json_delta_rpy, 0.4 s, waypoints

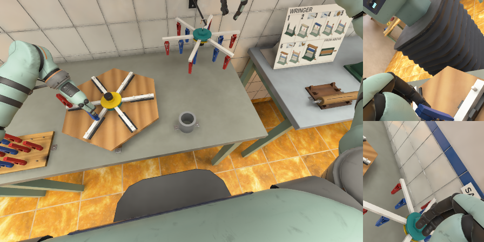R 581 -265 352, 0 0 -100, 82 57 0, 26, tips 13 20 105, 18 59 105, 3 59 105. L 439 245 143, -3 -7 -100, 67 74 -8, 9, tips 16 -25 104, 14 -54 105, 6 -38 56. Base. Camera 108 -14 587, 46 -11 -88, -19 -98 2

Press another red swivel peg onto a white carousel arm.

{"right": {"position": {"x": -0.2, "y": 0.1, "z": 0.0}, "grip": 0.31, "thumb": {"thumb_x": 0.2, "thumb_y": 0.4, "thumb_z": 0.0}, "index": {"index_x": 0.0, "index_y": 0.1, "index_z": 0.0}, "middle": {"middle_x": 0.0, "middle_y": 0.1, "middle_z": 0.0}}, "left": {"position": {"x": -4.0, "y": 20.0, "z": 80.2}, "rotation": {"roll": 0.9, "pitch": -0.4, "yaw": 27.4}, "grip": 0.16, "thumb": {"thumb_x": -2.2, "thumb_y": 3.2, "thumb_z": 0.0}, "index": {"index_x": -1.3, "index_y": -2.7, "index_z": -0.1}, "middle": {"middle_x": 0.0, "middle_y": 0.7, "middle_z": 5.3}}}
